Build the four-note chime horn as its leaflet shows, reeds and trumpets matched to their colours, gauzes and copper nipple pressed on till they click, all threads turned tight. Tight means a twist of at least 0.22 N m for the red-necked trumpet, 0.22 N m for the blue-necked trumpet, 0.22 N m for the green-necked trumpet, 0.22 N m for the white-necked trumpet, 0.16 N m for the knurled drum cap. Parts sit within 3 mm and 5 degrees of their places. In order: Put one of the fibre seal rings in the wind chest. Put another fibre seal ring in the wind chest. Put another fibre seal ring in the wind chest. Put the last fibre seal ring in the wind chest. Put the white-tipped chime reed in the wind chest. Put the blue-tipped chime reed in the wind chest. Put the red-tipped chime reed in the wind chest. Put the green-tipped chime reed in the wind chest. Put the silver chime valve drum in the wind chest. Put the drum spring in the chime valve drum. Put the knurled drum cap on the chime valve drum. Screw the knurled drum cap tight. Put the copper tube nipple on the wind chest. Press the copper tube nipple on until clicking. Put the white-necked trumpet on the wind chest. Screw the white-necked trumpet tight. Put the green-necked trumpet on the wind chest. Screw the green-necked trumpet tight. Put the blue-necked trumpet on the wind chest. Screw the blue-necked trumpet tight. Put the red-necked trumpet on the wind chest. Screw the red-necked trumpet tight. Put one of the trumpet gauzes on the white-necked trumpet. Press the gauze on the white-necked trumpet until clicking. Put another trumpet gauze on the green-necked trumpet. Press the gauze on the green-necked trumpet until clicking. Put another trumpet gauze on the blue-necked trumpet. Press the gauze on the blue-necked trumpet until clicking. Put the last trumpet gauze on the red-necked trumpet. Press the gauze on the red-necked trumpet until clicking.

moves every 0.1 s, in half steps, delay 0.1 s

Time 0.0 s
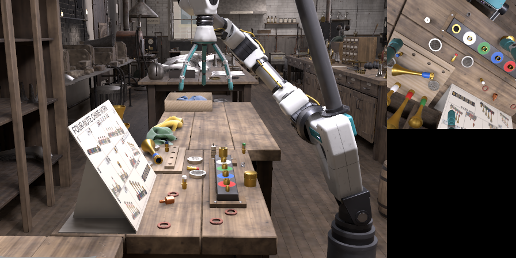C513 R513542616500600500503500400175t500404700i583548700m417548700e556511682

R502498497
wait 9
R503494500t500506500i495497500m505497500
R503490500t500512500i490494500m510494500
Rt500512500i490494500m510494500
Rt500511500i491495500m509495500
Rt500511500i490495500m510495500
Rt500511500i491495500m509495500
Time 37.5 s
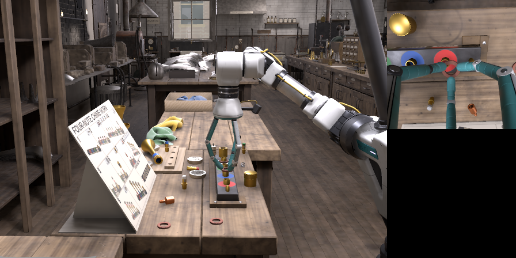C513 R527593546500600499446499416021t500483698i514509698m485508699e562524631

hold
R504502498
R504498498501500498500
hold
hold
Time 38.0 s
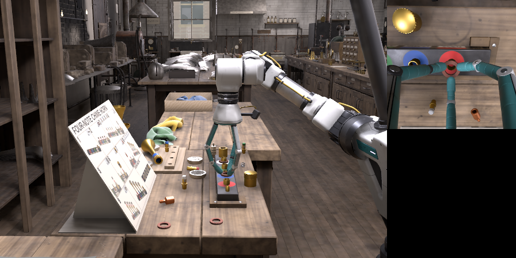C513 R527597548499600500449500414021t500483698i514509698m485508699e561526633

R502502497
R503506495
R503512495
R502514497499498502500
R502516497499486502500
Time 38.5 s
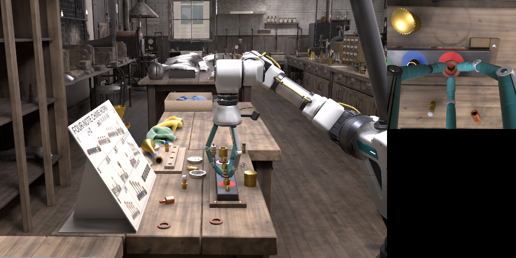C513 R527598548500600500449500414021t500483698i514509698m485508699e561527633

R501518498499476502500
R501522498500478500500e492516504
R503524500
R504516498
hold
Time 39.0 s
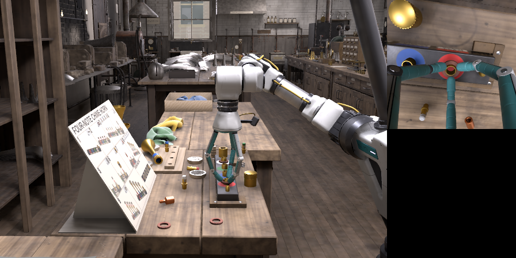C513 R527603548500600500459500409021t500483698i514509698m485508699e559529634

hold
Rt500507498i491494496
Rt500503499i496497498m506497498
Rt500494501i505502500m497503500
Rt500488501i511506501m491507501
Rt500487502i512507502m489508502
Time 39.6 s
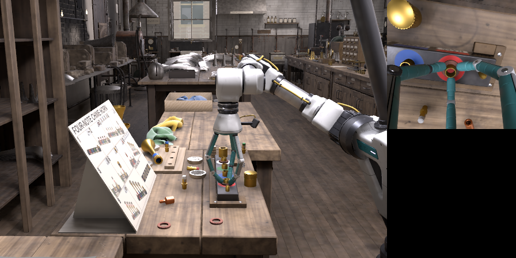C513 R527604547500600500459499409024t500481698i516509698m484509698e559530634

Rt500490501i507504501m492505501
Rt500498500m497501500
hold
R501494498
R500474493t500501500
R497454481500498500500
